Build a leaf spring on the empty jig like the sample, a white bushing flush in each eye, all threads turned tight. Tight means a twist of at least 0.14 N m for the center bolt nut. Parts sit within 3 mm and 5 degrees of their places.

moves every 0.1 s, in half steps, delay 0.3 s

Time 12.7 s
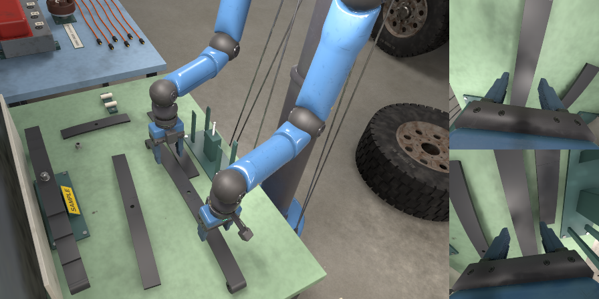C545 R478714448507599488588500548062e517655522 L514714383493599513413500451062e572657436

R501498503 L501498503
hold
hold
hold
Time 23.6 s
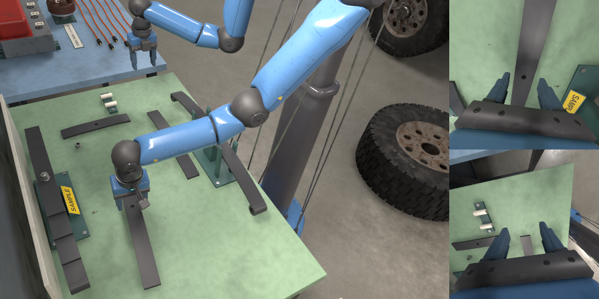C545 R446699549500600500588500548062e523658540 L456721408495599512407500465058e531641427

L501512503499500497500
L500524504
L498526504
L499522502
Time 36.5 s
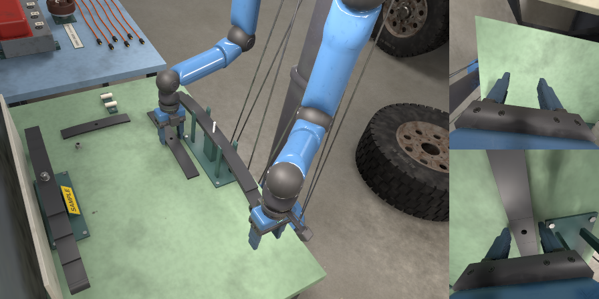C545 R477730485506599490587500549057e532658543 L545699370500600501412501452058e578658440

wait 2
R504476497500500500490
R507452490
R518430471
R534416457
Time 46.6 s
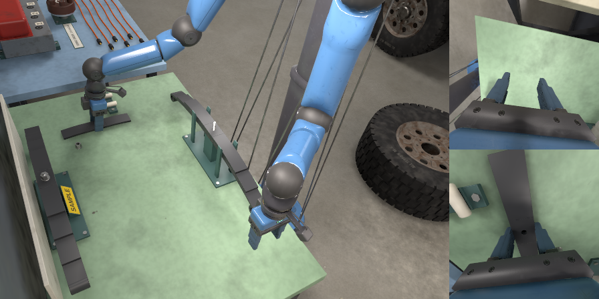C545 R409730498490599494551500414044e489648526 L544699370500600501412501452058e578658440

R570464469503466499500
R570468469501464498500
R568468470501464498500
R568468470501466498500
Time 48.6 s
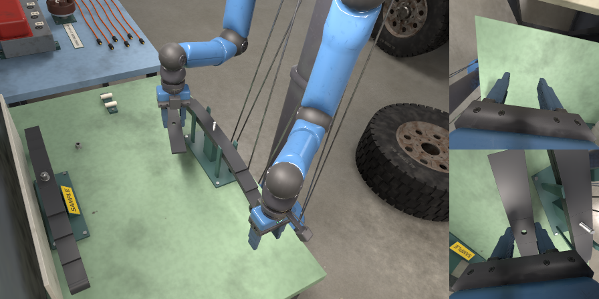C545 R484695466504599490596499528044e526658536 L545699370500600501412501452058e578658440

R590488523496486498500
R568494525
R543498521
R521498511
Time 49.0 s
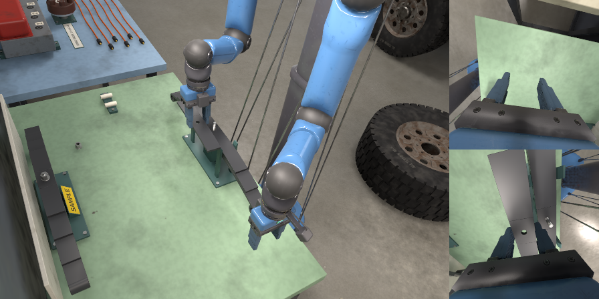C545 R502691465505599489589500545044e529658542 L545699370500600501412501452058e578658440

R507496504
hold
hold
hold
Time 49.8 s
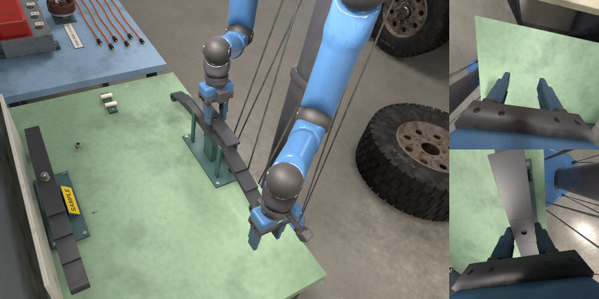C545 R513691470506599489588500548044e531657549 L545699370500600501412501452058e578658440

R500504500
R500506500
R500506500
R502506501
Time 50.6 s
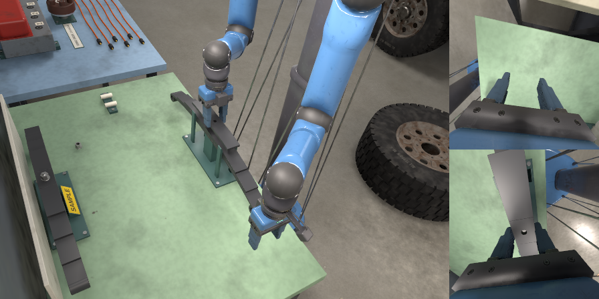C545 R513694470506599490587500548044e531657550 L545699370500600501412501452058e578658440

hold
R501506503
R501518503
R502518501
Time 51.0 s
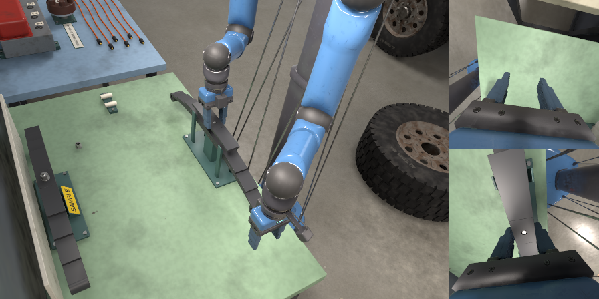C545 R513695470506599490587500548044e531657550 L545699370500600501412501452058e578658440

R500512500
R500506500
R500508500500500500514
hold
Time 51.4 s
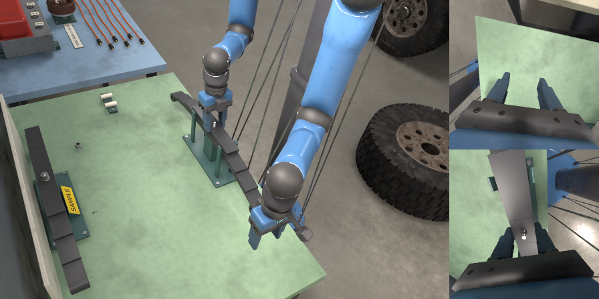C545 R513699470506599490587500548044e532657551 L545699370500600501412501452058e578658440

hold
hold
hold
hold
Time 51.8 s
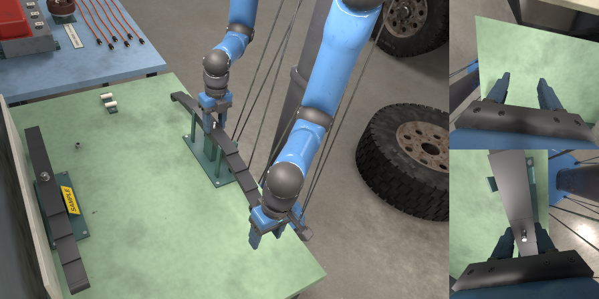C545 R513700470505599489588501548045e532657551 L545699370500600500412500452058e578657440

hold
hold
hold
R500484500
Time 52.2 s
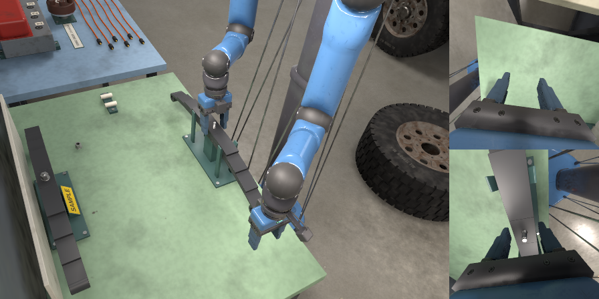C545 R513700470506599490587500548058e532657551 L545699370500600501412501452058e578658440

R500468500
R500464500
R500470500
R500484500
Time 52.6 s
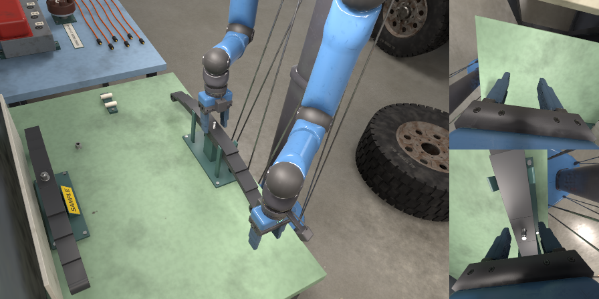C545 R513697470506599490587500548058e532657551 L545699370500600501412501452058e578658440

hold
R502500501
hold
B500500501
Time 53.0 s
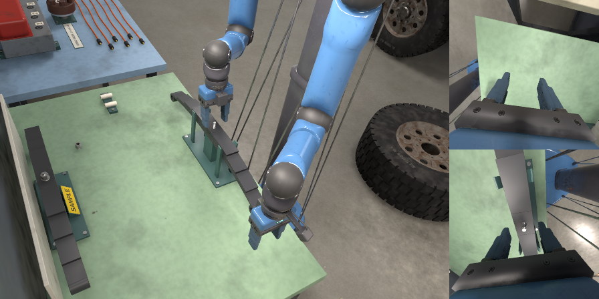C545 R513693470506599490587500548058e531657550 L545699370500600501412501452058e578658440

B500500509
B500500523
B501500538
B501499551
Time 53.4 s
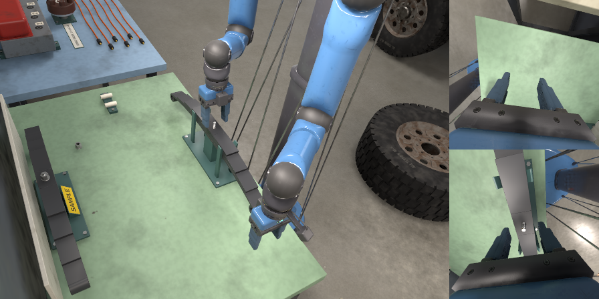C545 R513693469506599490587500549058e531657549 L546699370500600501413501451058e579658440

B501499561
B500500567
B501500568
B501499564
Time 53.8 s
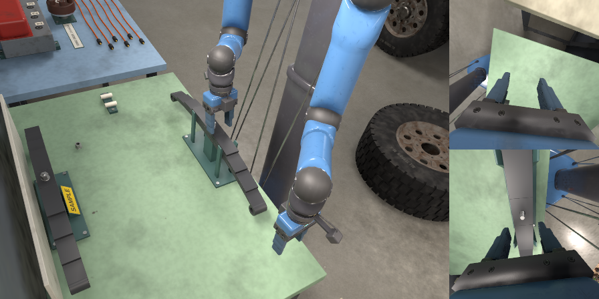C545 R518693461507599491579500562058e524657543 L565699367500600501421501439058e587658442

R500498500 B501499557
B500500547
B500500534
B500500519
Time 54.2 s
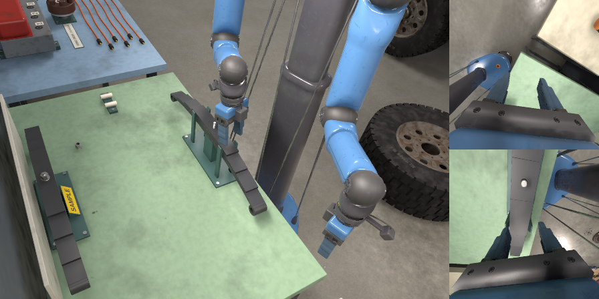C545 R527693451509599492565500576058e516657532 L592699369500600501435501424058e598658446

hold
L500498500499500498500
hold
hold
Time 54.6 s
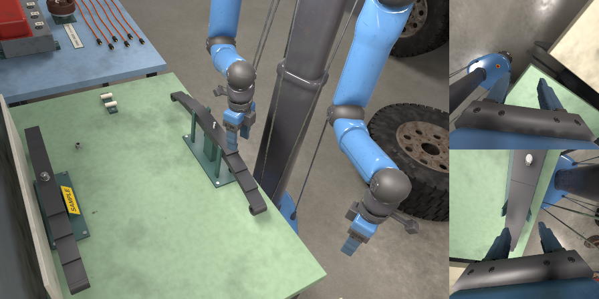C545 R531693448509599493560500580058e514657528 L601699371500600501440500420058e602658448

L500500500
hold
hold
R474500505500506500473
R442502510503512500500
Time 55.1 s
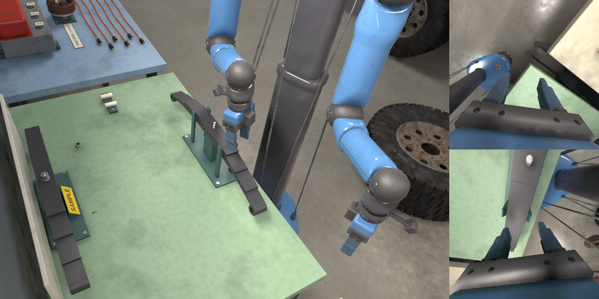C545 R531693448510599493560500580058e514657528 L601699370501600500440500420058e602658448

R420502514503516500500
R407502514503518500500
R398504516504520502500
R395506518504520502500
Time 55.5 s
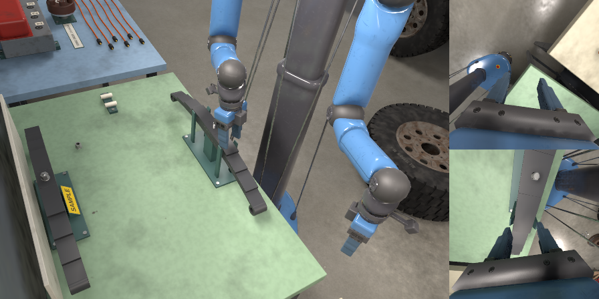C545 R522693450509599494564499576044e515657530 L601699370501600500440500420058e602658448

R394508517502522503500
R394510517502522503500
R394510517504522502500
R394512517504522502500
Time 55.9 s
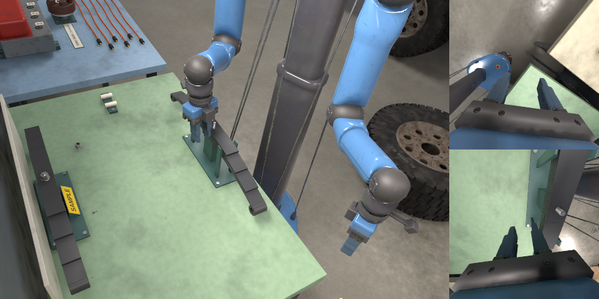C545 R500694453509599494575497566031e519657530 L601699370501600500440500420058e602658448

R394514517504522505500
R394514517504522505500
R394516517502520503500
R394520517502520503500
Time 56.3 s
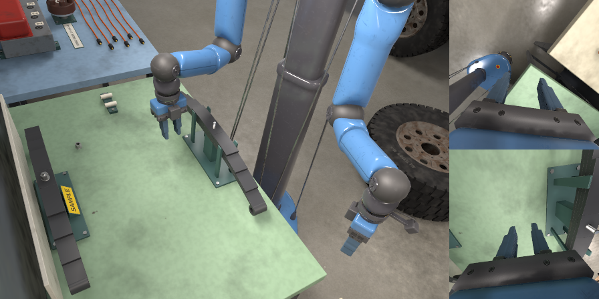C545 R477697457507600495585496552031e519658523 L601699370501600500440500420058e602658448

R394524517504522502500
R395526515504522502500
R395528515504522505500
R398532516504522505500
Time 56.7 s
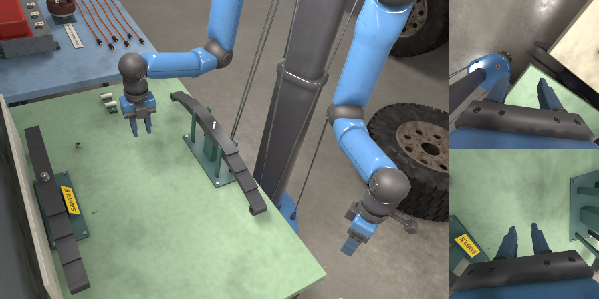C545 R451702461505600497593496536031e509657513 L601699370500600500440500420058e602658448

R401536516502522503500
R401538516502522503500
R400538514502522503500
R400538514502520503500
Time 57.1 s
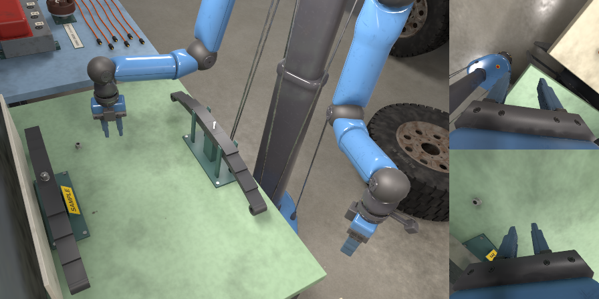C545 R431708464503600498598497522031e499656508 L601699370501600500440500420058e602658448

R404542514501520504500
R416544512501522504500
R446542509502518503500
R477538503502510503500
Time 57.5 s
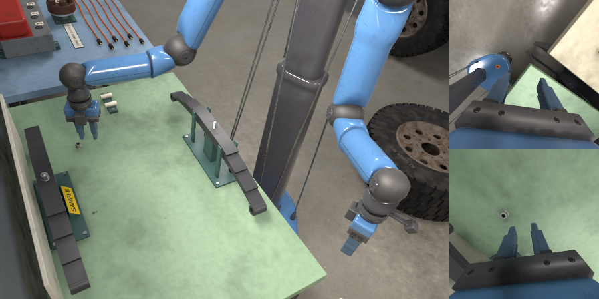C545 R407719468502600499600498504031e478648501 L601699370501600500440500420058e602658448

R494524499500506503500
R499508498
R499500498
hold
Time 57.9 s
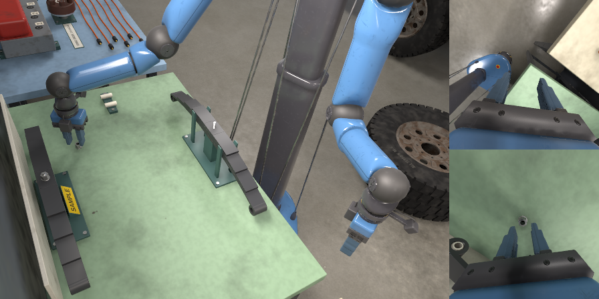C545 R400727470501600500600499495031e470643499 L601699370501600500440500420058e602658448

hold
hold
R500512510
R499522518501500502500
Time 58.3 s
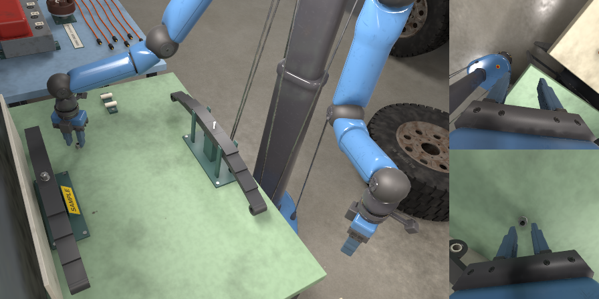C545 R399727469500600500600500494031e469642499 L601699370501600500440500420058e602658448

R501524514
R501522507
R500514503
hold
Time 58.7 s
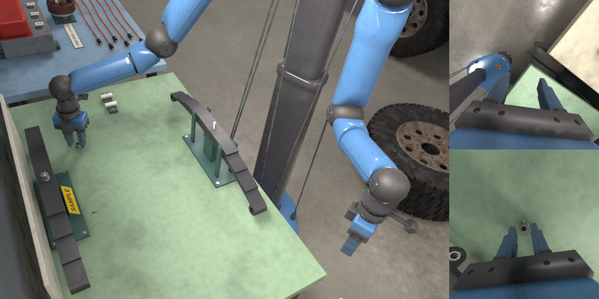C545 R399731472500600500600500494031e469642499 L601699370501600500440500420058e602658448

hold
R500500500500500500479
hold
hold
hold
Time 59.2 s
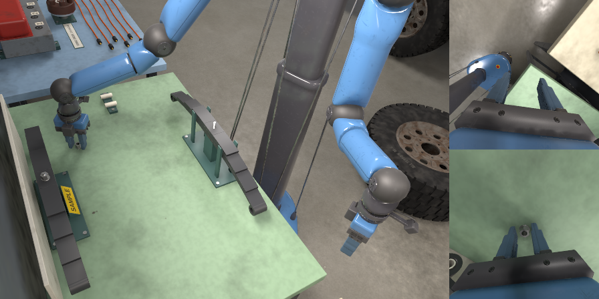C545 R399733472499600500600501494031e468642499 L601699370501600500440500420058e602658448

hold
hold
hold
hold
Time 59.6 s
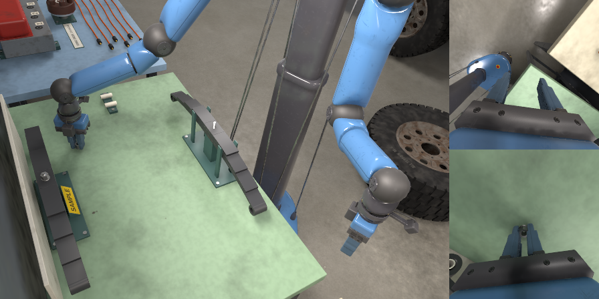C545 R399733472500600500600500494016e467641499 L601699370501600500440500420058e602658448

R503472498500498500500
R504446492500492500500
R510428470502474499500
R519420450502456499500
R533422439500442500500
R550430441500432497500
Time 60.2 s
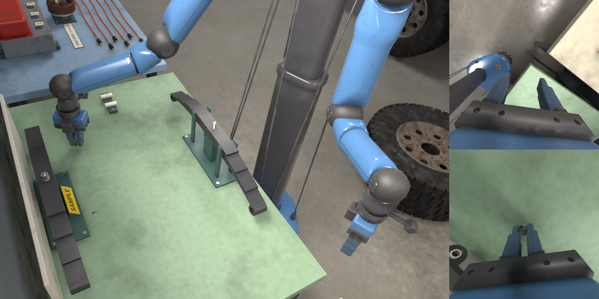C545 R400725471499600500600501499016e472644499 L601699370501600500440500420058e602658448

R564440453500426497500
R575448467499424498500
R586456481499424498500
R598462492500424497500
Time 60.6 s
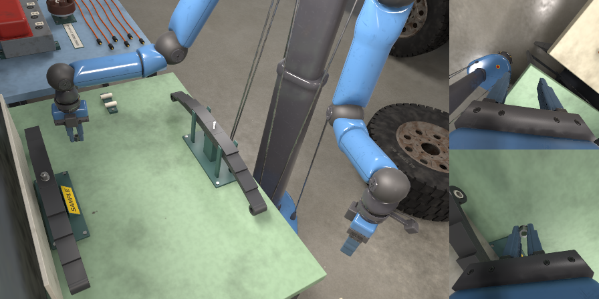C545 R407710459499600501593500537016e477646497 L601699370501600500440501420058e602658448

R602470502502426499500
R605476507502428499500
R608480515500430497500
R607484521500434497500
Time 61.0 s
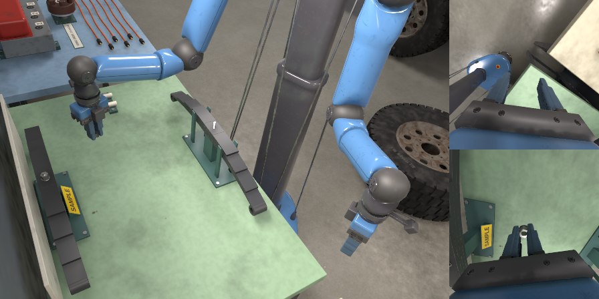C545 R428699454499600500551500586016e494654502 L601699370501600500440501420058e602658448

R605488525499436498500
R605490525499436498500
R606490526499438498500
R605490527500438500500
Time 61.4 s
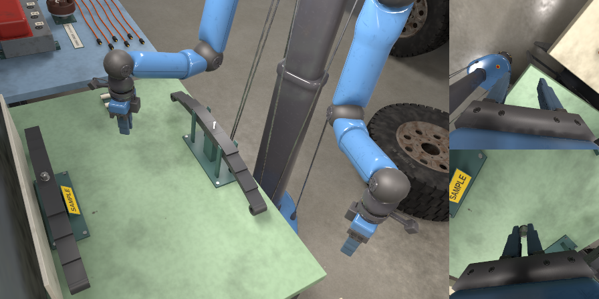C545 R451695458499600501502499600016e510657512 L601699370501600500440501420058e602658448

R604490526500438500500
R606492526499438498500
R606492526500440497500
R605492525502440496500
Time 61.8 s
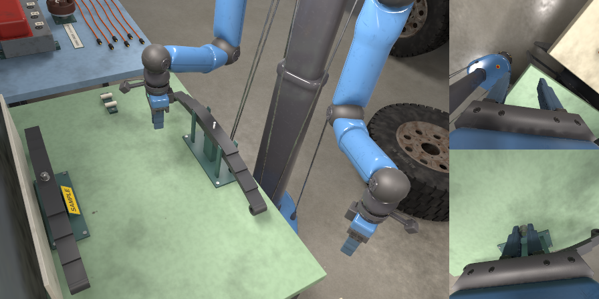C545 R471692463499600500461500592016e520658523 L601699370501600500440500420058e602658448

R603496519502438496500
R600502511500442497500
R578504506500456497500
R554504501502470499500
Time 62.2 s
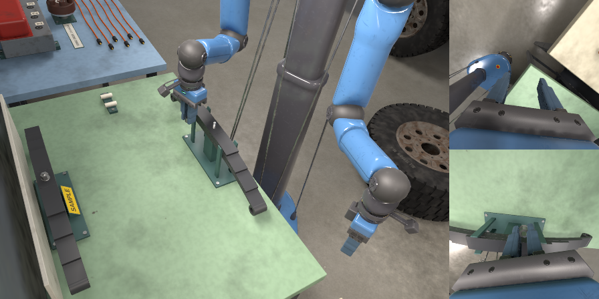C545 R495690468500600500424500565016e525655539 L601699370501600500440500420058e602658448

R530502500500484500500
R512502499499494498500
hold
hold
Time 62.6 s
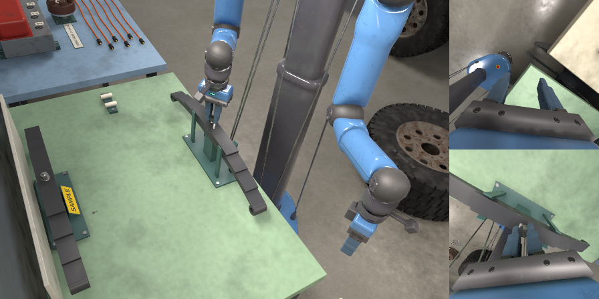C545 R513691470500600501406499534016e517653547 L601699370501600500440500420058e602658448

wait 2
R498500501
R498504501500500503500
R500508500
R500510500
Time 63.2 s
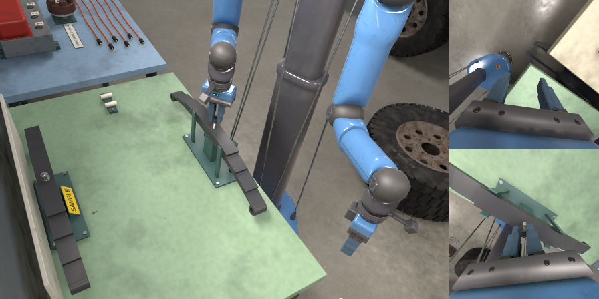C545 R513691470501600500406501533016e518653547 L601699370501600500440500420058e602658448

R500510500
R501512502
R501514502
R503512500
